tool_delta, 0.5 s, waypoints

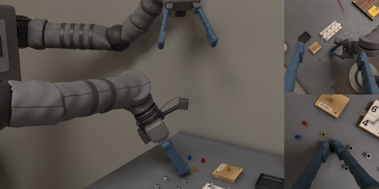R 107 375 734, 53 85 6, 11 0 -99, 9. L 120 52 803, 7 79 -60, -100 4 -7, 124. Camera 395, 0 24 97, 100 -1 0

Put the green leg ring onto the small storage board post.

R581509498499500501499 L500500500
